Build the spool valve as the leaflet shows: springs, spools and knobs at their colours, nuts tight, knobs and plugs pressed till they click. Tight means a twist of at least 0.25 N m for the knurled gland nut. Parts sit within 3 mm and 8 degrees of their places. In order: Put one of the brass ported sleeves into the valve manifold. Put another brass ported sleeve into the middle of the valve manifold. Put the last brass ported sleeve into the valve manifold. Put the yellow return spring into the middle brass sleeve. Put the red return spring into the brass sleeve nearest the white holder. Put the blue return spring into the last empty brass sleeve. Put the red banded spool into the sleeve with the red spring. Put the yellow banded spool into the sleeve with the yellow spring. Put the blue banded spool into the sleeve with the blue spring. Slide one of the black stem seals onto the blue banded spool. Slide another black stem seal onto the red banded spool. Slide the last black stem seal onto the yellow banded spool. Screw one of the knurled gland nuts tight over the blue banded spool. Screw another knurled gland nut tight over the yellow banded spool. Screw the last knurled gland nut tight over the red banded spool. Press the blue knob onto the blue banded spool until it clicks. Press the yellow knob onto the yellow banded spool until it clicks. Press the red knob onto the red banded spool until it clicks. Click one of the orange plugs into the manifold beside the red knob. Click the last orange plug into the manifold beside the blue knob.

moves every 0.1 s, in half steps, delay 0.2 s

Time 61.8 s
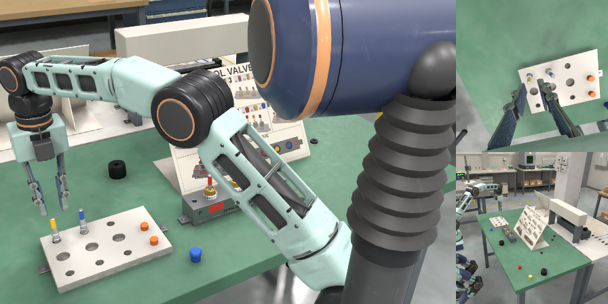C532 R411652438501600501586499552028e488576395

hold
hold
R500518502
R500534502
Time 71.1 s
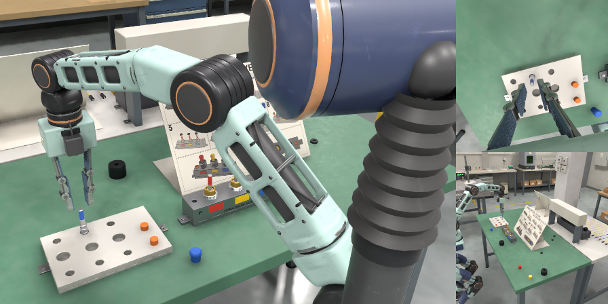C532 R423653446500600500586500551028e495571397

R500530500
R500520500
R500512500
R500506500
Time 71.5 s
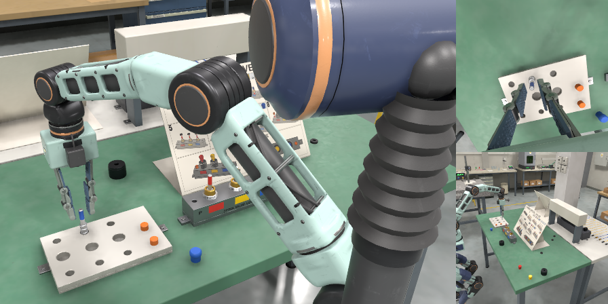C532 R423660446500600500586500551028e494572397

hold
hold
R500500500500500500472
hold
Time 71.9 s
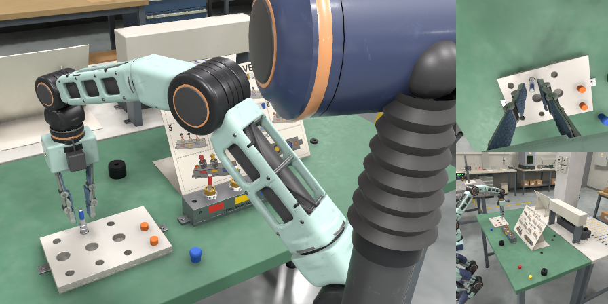C532 R423662446500600500586500551028e494572397

hold
hold
hold
hold
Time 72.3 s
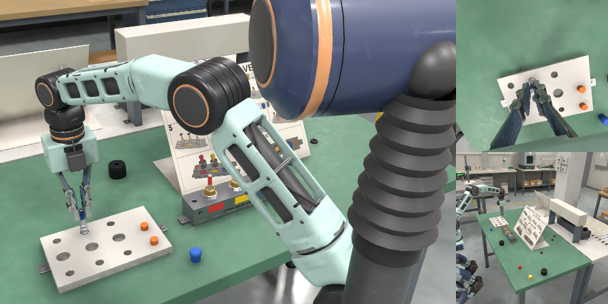C532 R423662446500600500586500551010e493572397

hold
hold
R500482500
R502460500
R511436498
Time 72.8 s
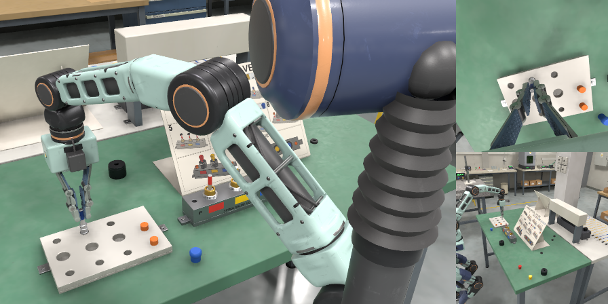C532 R423662446500600500586500552009e493572397

R521424499
R530434496
R531458497500500500500
R519480498
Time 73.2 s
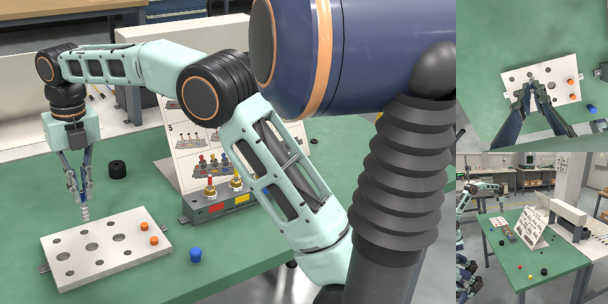C532 R426648446500600500586500551009e497568396

R506494499
hold
R500500500
hold
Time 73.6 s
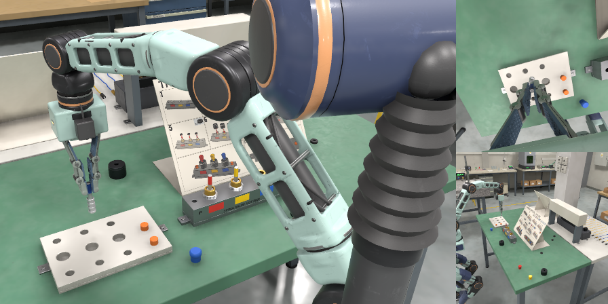C532 R429644445500600500586500551009e501565394

B501498500
B501494500
B500490500
B500487500
B500484500
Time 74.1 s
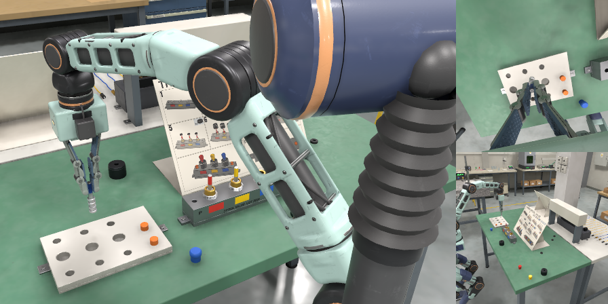C532 R430644446500600500586500551009e501565395

B500480500
B500477500
B500474500
B500471500
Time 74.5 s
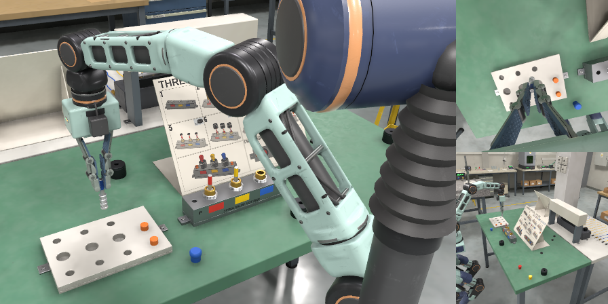C532 R437644450500600500586500551009e509565400

B500469500
B501466500
B501465500
B500463500
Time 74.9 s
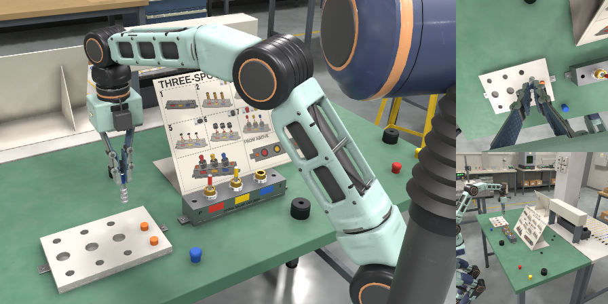C532 R446644456500600500586500551009e518565405

B500463500
B500462500
B501461500
B501461500
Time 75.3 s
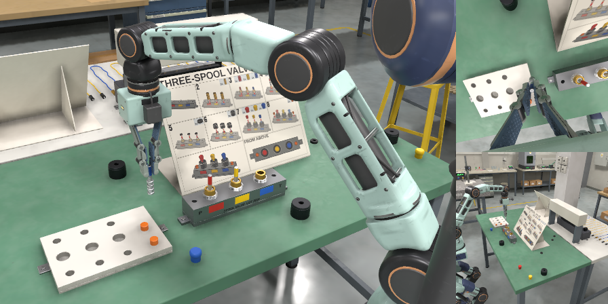C532 R460644464500600500586500551009e531565413

B500462500
B500463500
B500464500
B500466500
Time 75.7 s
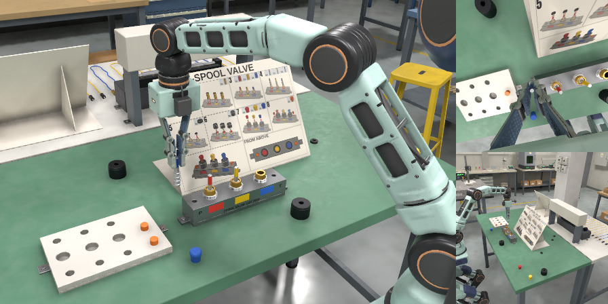C532 R474644473500600500586500551009e546565422

B500467500
B501469500
B501472500
B500476500
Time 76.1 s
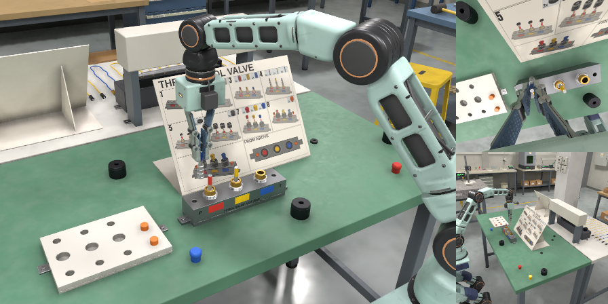C532 R487644481500600500586500551009e559565430

B500478501
B500481501
B500484500
B500489499
